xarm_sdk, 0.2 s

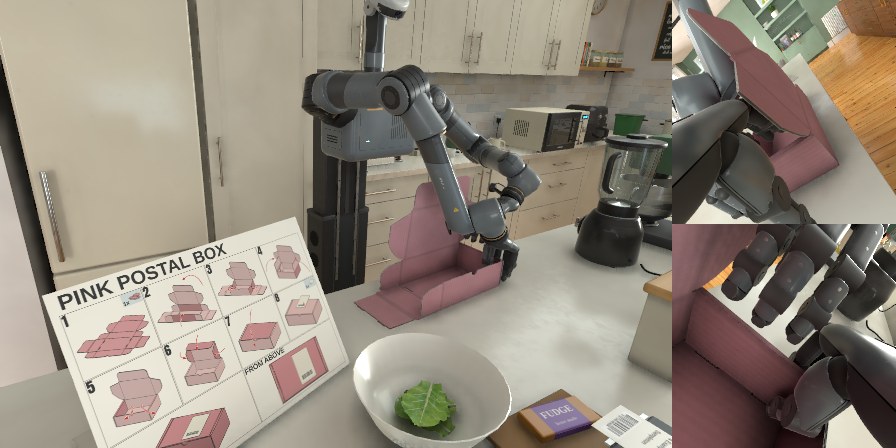R 512 73 941, 0 1 -100, -5 100 1, 3, tips 17 28 123, 24 48 124, 6 48 125, -13 47 121. L 430 115 1007, 3 -33 -94, -7 94 -33, 96, tips 17 12 122, 29 -105 124, 6 -107 125, -18 -107 121. Base. Camera 1090 -870 1448, -76 55 -35, 57 82 2
right.set_servo_cartesian([512.1, 73.4, 941.0, 179.5, -0.2, -176.9])
right.set_gripper_position(31)
right.move_thumb(17.5, 28.0, 122.6)
right.move_index(23.6, 48.2, 123.8)
right.move_middle(5.6, 47.7, 124.7)
right.move_ring(-12.5, 46.6, 120.5)
left.set_servo_cartesian([430.4, 114.6, 1006.9, -160.7, 0.4, -175.7])
left.set_gripper_position(850)
left.move_thumb(16.7, 12.5, 121.8)
left.move_index(29.0, -105.1, 123.8)
left.move_middle(5.6, -107.0, 124.6)
left.move_ring(-18.0, -106.8, 121.1)
base.move(0.0, 0.0, 0.0)

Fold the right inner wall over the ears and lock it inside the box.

right.set_servo_cartesian([529.0, 90.4, 940.9, 179.5, 0.0, -176.8])
right.set_gripper_position(0)
right.move_thumb(20.5, 57.0, 111.6)
right.move_index(22.6, 33.3, 116.8)
right.move_middle(5.6, 39.7, 119.7)
right.move_ring(-12.5, 45.3, 120.3)
left.set_servo_cartesian([449.1, 132.1, 1004.7, -160.7, 0.4, -176.7])
left.move_thumb(16.3, 13.1, 121.1)
left.move_index(29.0, -106.1, 123.8)
left.move_middle(5.6, -106.4, 124.5)
left.move_ring(-17.6, -106.9, 121.0)
base.move(0.1, 0.0, 0.0)
